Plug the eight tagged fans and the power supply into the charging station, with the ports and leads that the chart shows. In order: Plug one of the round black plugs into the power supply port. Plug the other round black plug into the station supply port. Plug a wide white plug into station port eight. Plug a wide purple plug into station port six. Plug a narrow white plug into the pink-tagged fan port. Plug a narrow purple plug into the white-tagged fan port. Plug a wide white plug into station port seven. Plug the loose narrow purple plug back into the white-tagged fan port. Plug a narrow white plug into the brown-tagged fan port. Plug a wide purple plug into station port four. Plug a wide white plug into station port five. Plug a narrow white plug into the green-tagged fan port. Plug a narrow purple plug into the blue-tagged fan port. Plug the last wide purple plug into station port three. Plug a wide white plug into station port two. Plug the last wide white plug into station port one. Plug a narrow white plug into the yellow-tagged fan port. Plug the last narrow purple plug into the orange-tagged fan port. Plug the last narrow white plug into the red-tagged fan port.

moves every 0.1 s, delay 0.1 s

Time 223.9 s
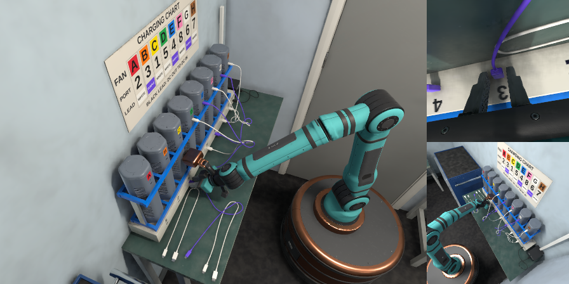C549 R474754417428564528463500407026

R509490495500499500500
R513483486499495499500
R514475474499489497500
R509473464499483495500
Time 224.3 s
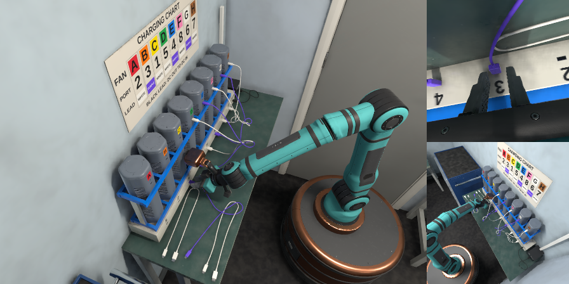C549 R477751414428564526466500406026

R502475456499478494500
R496481453499475495500
R492484453499474496500
R490487455499475498500
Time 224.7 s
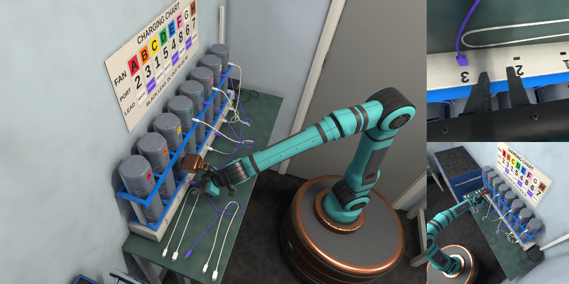C549 R477743398428569506492501400026

R489489456499475498500
R489492456499474499500
R489493457499473500500
R489495458499473501500
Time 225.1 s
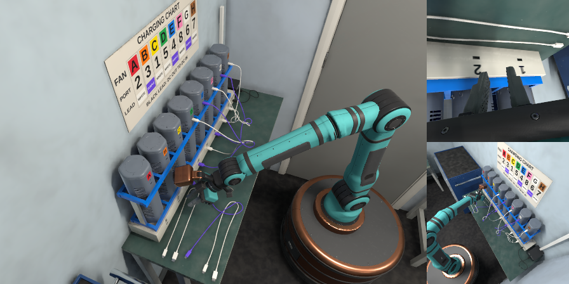C549 R473740383432571485523501403026

R489496457498472502500
R489498457498471502500
R490500457497469503500
R490502458496468504500
